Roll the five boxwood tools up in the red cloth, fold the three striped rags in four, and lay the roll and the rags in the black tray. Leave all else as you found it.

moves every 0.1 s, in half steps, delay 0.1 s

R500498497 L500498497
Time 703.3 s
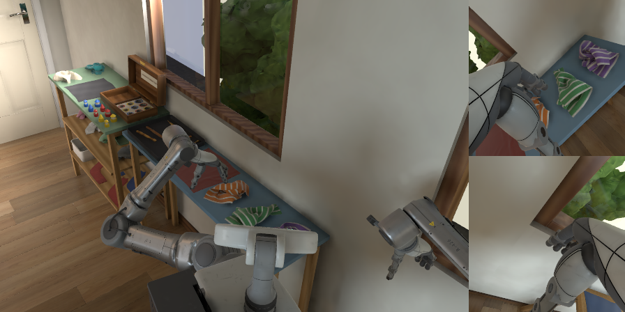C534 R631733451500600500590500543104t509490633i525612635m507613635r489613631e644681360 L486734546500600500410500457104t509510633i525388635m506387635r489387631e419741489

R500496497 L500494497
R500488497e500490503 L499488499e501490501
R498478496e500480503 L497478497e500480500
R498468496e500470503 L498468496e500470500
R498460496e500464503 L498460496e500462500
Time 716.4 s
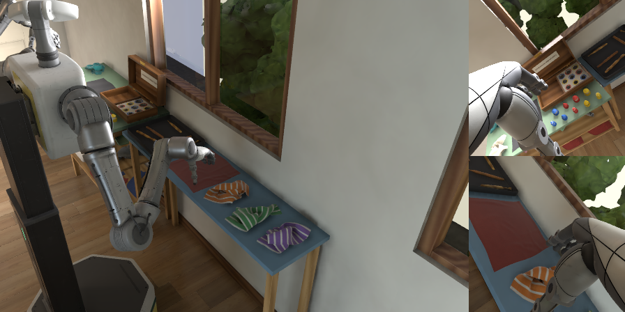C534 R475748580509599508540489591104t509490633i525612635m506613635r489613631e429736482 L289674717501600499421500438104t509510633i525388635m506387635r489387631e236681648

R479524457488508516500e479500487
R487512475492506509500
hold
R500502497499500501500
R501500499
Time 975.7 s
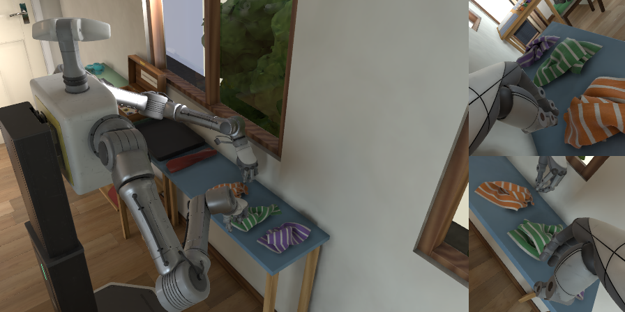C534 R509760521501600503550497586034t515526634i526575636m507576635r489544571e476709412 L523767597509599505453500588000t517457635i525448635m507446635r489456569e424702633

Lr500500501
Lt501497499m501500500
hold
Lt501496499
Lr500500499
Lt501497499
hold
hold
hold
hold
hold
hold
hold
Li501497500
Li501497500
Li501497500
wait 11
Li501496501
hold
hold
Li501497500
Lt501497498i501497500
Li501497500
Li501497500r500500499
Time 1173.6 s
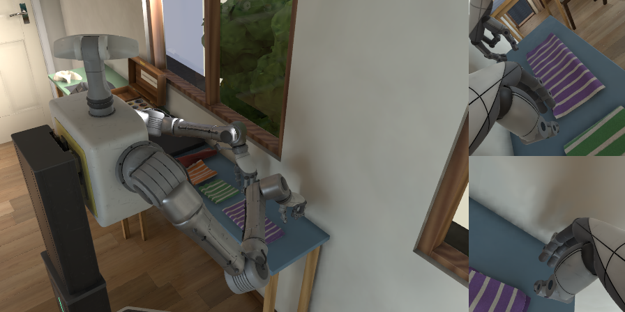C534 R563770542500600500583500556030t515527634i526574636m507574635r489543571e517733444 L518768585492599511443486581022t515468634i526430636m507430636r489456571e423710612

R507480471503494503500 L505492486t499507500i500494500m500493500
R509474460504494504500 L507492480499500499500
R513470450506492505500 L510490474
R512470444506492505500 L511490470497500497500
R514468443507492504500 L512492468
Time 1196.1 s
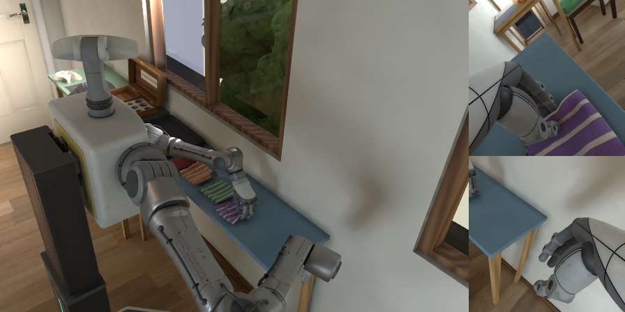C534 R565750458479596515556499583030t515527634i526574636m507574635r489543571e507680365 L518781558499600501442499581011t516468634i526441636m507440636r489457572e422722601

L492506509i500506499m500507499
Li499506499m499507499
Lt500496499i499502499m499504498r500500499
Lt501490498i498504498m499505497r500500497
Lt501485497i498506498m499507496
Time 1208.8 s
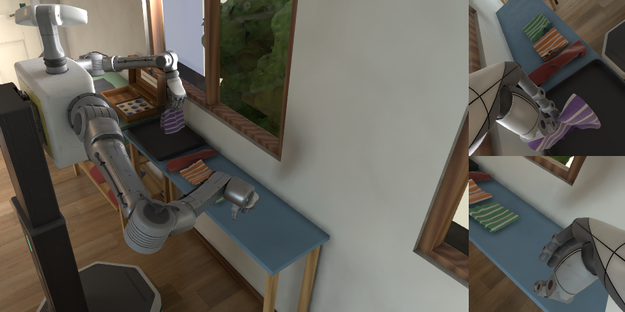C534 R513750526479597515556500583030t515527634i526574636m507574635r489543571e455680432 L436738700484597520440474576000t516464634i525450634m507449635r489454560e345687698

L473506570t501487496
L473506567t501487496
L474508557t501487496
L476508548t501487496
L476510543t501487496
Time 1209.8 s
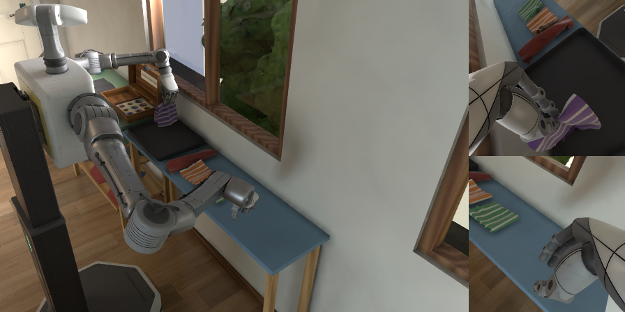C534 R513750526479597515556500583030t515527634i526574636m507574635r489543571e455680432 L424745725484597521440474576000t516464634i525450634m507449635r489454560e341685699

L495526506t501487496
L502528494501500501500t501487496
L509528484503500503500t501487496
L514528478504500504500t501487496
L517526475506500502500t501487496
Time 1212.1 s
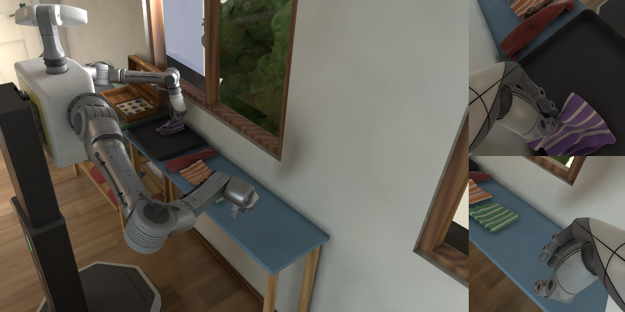C534 R513750526479597515556500583030t515527634i526574636m507574635r489543571e455680432 L434765712477593530443462573000t516464634i525450634m507449635r489454560e351696693

L521520476504500504500t501487496
L522522472504500504500t501487496
L522524472506500502500t501487496
L518524473t501487496
L517522475504500501500t501487496
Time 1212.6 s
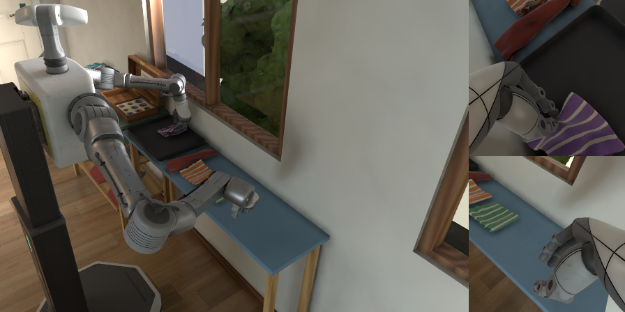C534 R513750526479597515556500583030t515527634i526574636m507574635r489543571e455680432 L440770707473590534444457571000t516464634i525450634m507449635r489454560e358699690

L516520479503500503500t501487496
L517520478t501487496
L516520479501500501500t501487496
L516518479503500500500t501487496
L513516482503500500500t501487496
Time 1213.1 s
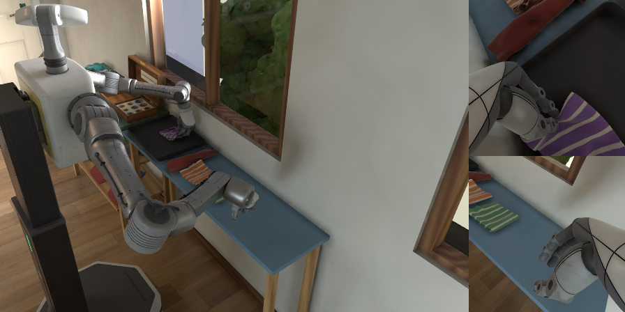C534 R513750526479597515556500583030t515527634i526574636m507574635r489543571e455680432 L445776701472589535445455570000t516464634i525450634m507449635r489454560e363703687

L509512484t501487496
L506508490501500501500t501487496
L501504496t501487496
Lt501487496
Lt501487496
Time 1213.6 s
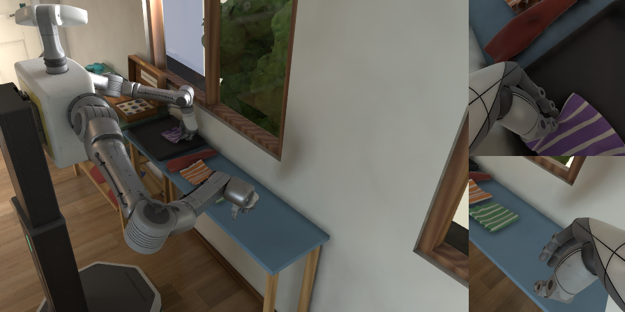C534 R513750526479597515556500583030t515527634i526574636m507574635r489543571e455680432 L447779698471588537446453569000t516464634i525450634m507450635r489454560e367705684

Lt501487496
Lt501487496
L501498499t501487496
L505498494t501487496
L511498491500498500500t501487496
L511498491t501487496
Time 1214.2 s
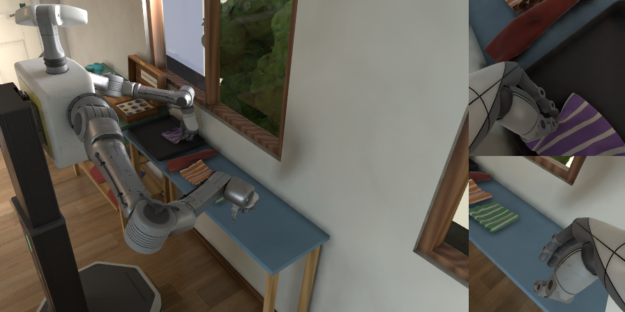C534 R513750526479597515556500583030t515527634i526574636m507574635r489543571e455680432 L448779697471588537445453569000t516464634i525450634m507450635r489454560e367705684

L505498494t501487496
Lt501487496
Lt501487496
Lt501487496
Lt501487496
Lt501490497i499501499m499501498r500500502
Lt500498499i502489503m500491500r500501506
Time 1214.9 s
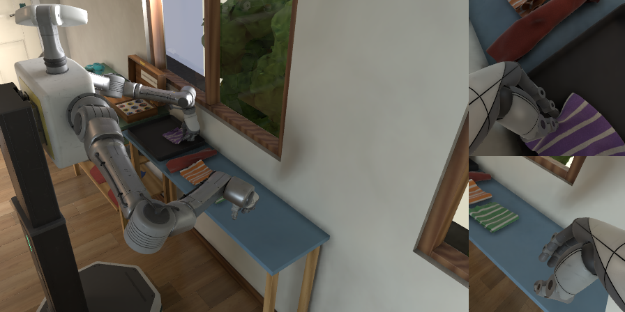C534 R513750526479597515556500583030t515527634i526574636m507574635r489543571e455680432 L450779696470588537445453569000t516464634i525450634m507450635r489454560e369705683

Lt499505500i501482502m500483501r500503508
Lt499508501i501481502m500482501r500501506
Lt499508501i500486500m500487501r500501506
Li500488499m500494500
L499500499t500501500i500491499m500497500
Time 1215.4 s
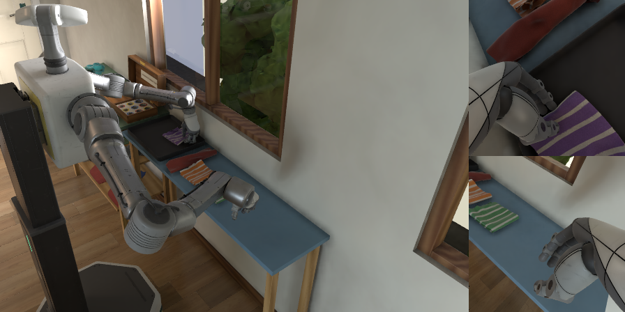C534 R513750526479597515556500583030t515527634i526574636m507574635r489543571e455680432 L450779696470588537445453569021t515470635i525434636m507431635r489456569e369705683

Li500492499m500497500
hold
Li501495501
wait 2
L499500499i501496502m500498501
L499498499
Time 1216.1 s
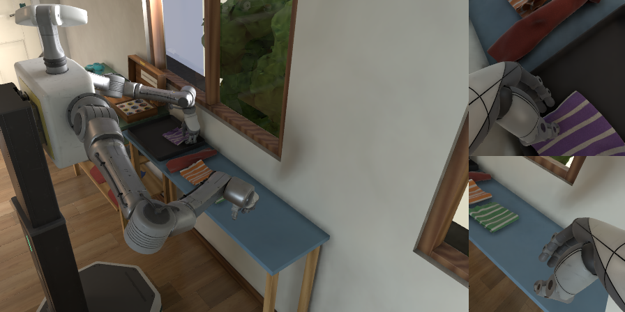C534 R513750526479597515556500583030t515527634i526574636m507574635r489543571e455680432 L450779696470588537445453569026t515471635i525428634m507428635r489456571e369705683

L498496496m500498501
hold
L500494497499498499500i501497501m500501500
L500490497
L498484496497500497500i500499501
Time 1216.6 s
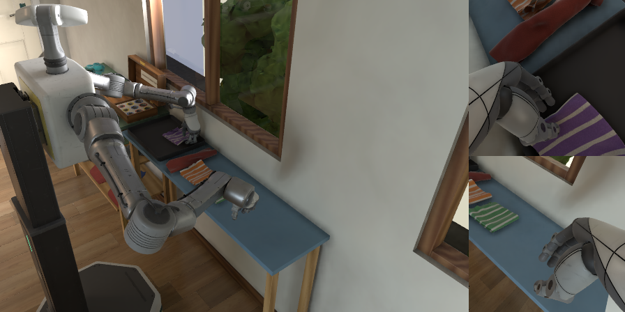C534 R513750526479597515556500583030t515527634i526574636m507574635r489543571e455680432 L451778695470588536444453569028t515471635i526425636m507427636r489456571e369705683

L498478496496500496500i499503500
L500472494494500495500i499504499
L499470492493500493500
L499464480491500492500e488488513
L497456470490500491500
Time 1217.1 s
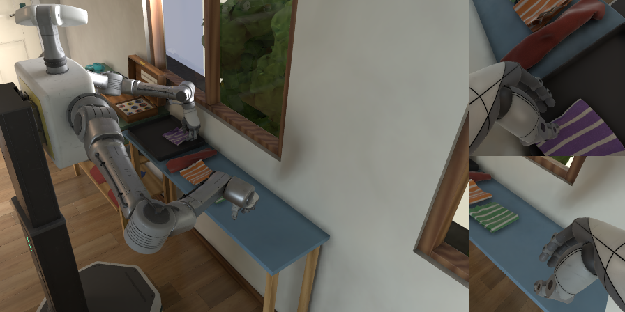C534 R513750526479597515556500583030t515527634i526574636m507574635r489543571e455680432 L451772693474591532442459571026t515471635i525428635m507428636r489456571e367703685

L497448458485502490500
L497446446484502488500
L498450448485502490500
L496462456488502492500
L496478475
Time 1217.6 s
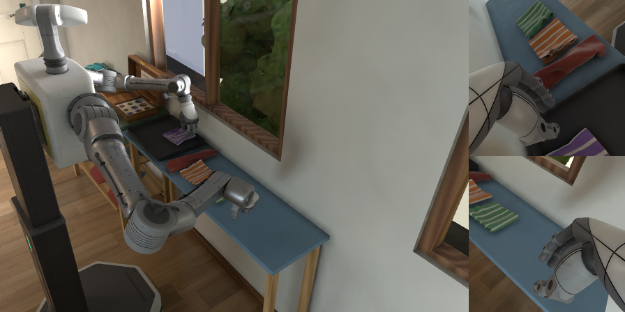C534 R513750526479597515556500583030t515527634i526574636m507574635r489543571e455680432 L452759680484596521440473576026t515471635i525428635m507428636r489456571e360702688

L497492492496500499500
hold
hold
L502498491
L509496478
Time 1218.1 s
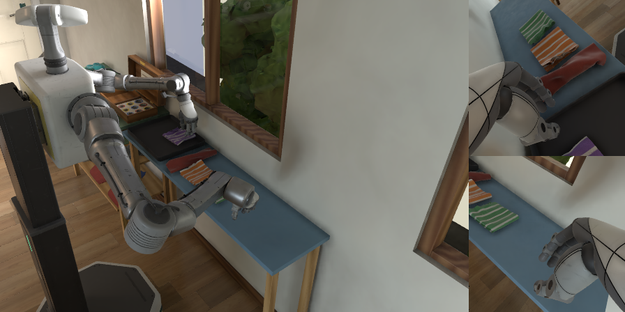C534 R513750526479597515556500583030t515527634i526574636m507574635r489543571e455680432 L452758678485597519440476576026t515471635i525428635m507428636r489456571e359702689

L516496461499500499500
L521496446497500497500
L528496432496498496500
L535496421496498496500
L539496411496500496500
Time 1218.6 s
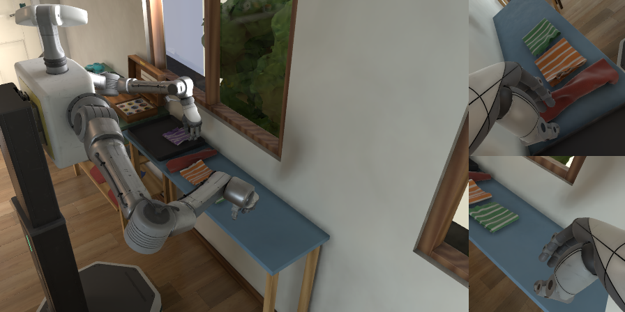C534 R513750526479597515556500583030t515527634i526574636m507574635r489543571e455680432 L458757665486598517439479576026t515471635i525428635m507428636r489456571e364704686

L543496407496500496500
L544496405494498495500
L541496408494498495500
L539496414
L539498420496500496500
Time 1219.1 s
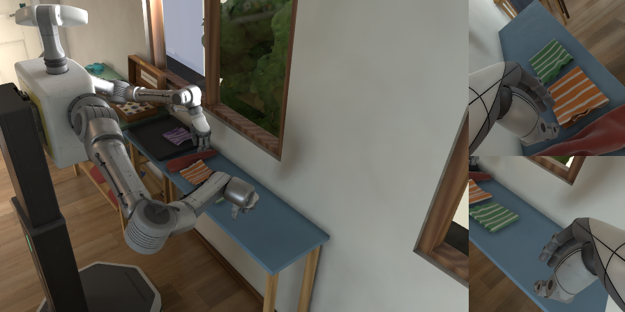C534 R513750526479597515556500583030t515527634i526574636m507574635r489543571e455680432 L470756641489599512438484577026t515471635i525428635m507428636r489456571e376709677

L538500427494500495500
L535502430494498495500
L536504433497498495500
L537506428497500495500
L538510430494500495500
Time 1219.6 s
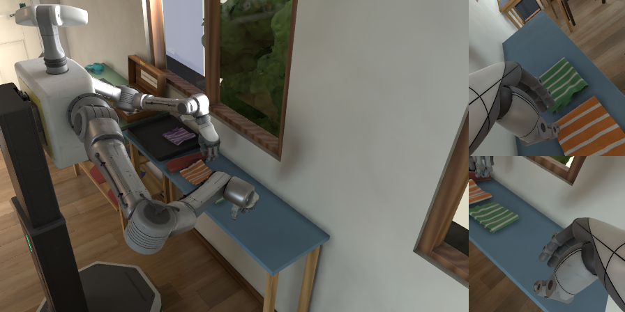C534 R513750526479597515556500583030t515527634i526574636m507574635r489543571e455680432 L481757622493599509437488577026t515471635i525428635m507428636r489456571e387712666

L538514430494498495500
L537516434497498495500
L536516436497498495500
L532518440496500496500
L529520446496500496500
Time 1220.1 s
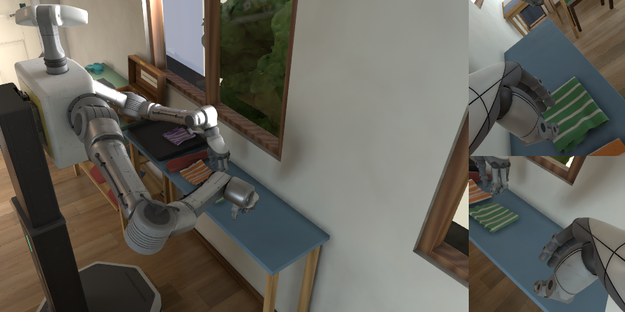C534 R513750526479597515556500583030t515527634i526574636m507574635r489543571e455680432 L492762604496600505436494576026t515471635i525428635m507428636r489456571e397714654

L526520453
L523520459498500496500
L522524463
L518528468
L514532472
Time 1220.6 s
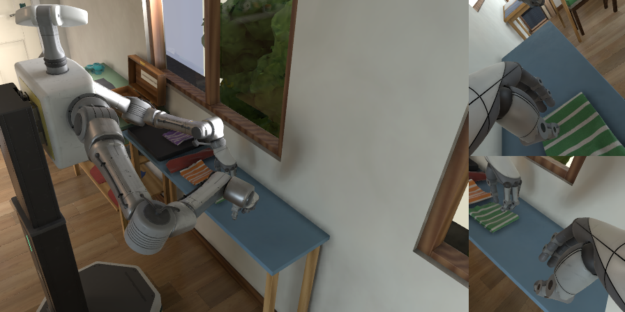C534 R513750526479597515556500583030t515527634i526574636m507574635r489543571e455680432 L499768592497600503436496577026t515471635i525428635m507428636r489456571e403715643

L511534475499500499500e517494472
L509534481e517486483
L508530488e518480492
L502524494500500497500e513486498
L499520499e507492498
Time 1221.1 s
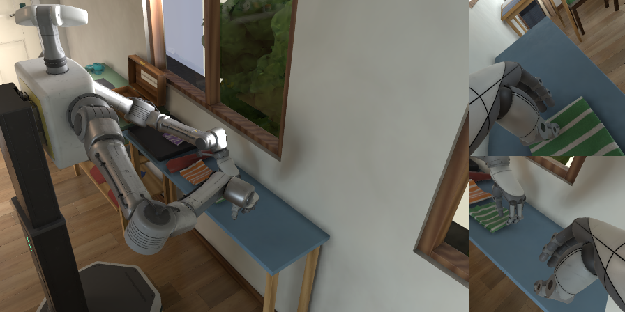C534 R513750526479597515556500583030t515527634i526574636m507574635r489543571e455680432 L503777587497600503436496577026t515471635i525428635m507428636r489456571e408713637

L496518502e507494498
L496514502e508492497
L497510500e507490498
L499506501e507490498
Le507494498
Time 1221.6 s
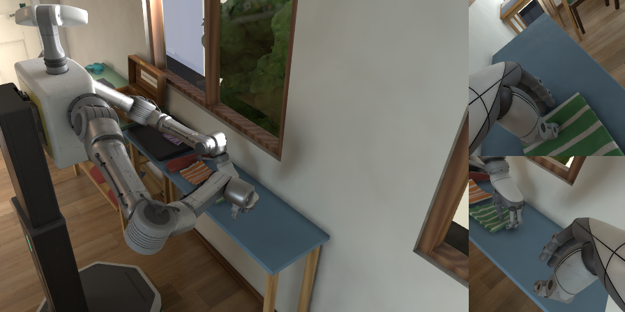C534 R513750526479597515556500583030t515527634i526574636m507574635r489543571e455680432 L503781587498600502436497577027t515471635i525428635m507428636r489456571e409711637

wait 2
L496504502
Lt500498500i500502500m500502500
L496506502497500497500t501495500i500505500m500506500
Li500505500
L495506503496500499500t500499500i500505500m500506500
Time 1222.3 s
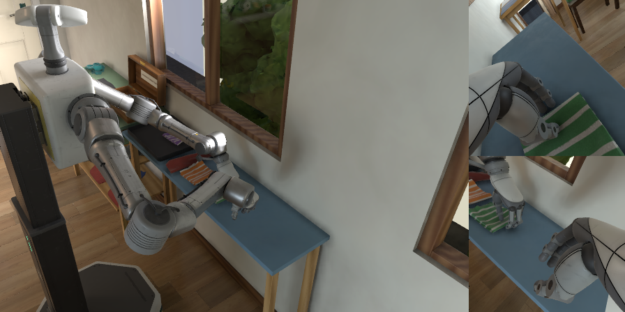C534 R513750526479597515556500583030t515527634i526574636m507574635r489543571e456680432 L503781587499600502436497577024t515471635i525430635m507430636r489456571e410710638

L495506503i500505500m500506500
L493506505i500505500m500506500
L493506505i500506500m500506500
L492506506i500506500m500506500
L492506506i500506500m500506499
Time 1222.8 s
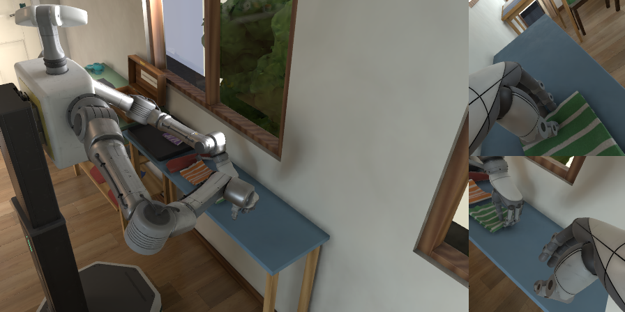C534 R513750526479597515556500583030t515527634i526574636m507574635r489543571e455680432 L502781588499600501436499577013t515468634i526438636m507439636r489456571e409711639

L492506506i500507499m500507499
L492506506i500507499m500507499
L492506506t500497500i499503499m500503499
Lt501491498i498504498m499504497r500500499
Lt501486497i498506498m499506496r500500497
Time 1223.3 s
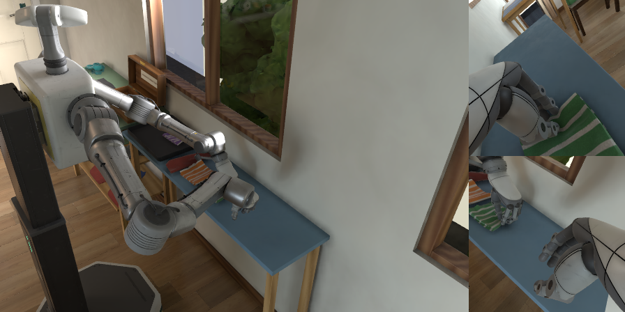C534 R513750526479597515556500583030t515527634i526574636m507574635r489543571e455680432 L502781588499600501436499577008t515469634i526445636m507445637r489456571e408711640

Lt501485496i499505498m499507496
Lt501487497r500500497
Lt501488497r500500497
Lt501488497r500500497
Lt501488497m500505498r500500497
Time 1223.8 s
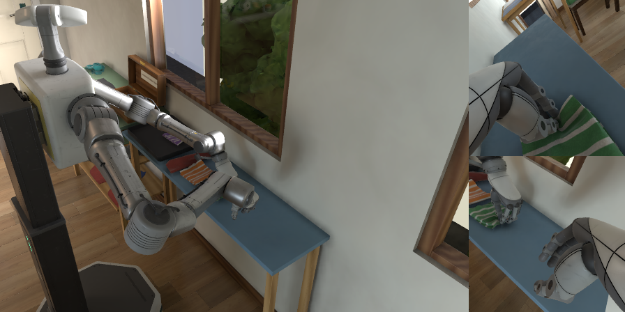C534 R513750526479597515556500583030t515527634i526574636m507574635r489543571e456680432 L501781589499600501436499577001t516465634i525448635m507447634r489456567e408711641

Lt501488497r500499497
L496498502500498500500t501488497r500499497
L496488502501498501500t501488497r500499497
L495476503506500502500t501488497i499505498m499505498
L493464505507500504500t501488497r500499498
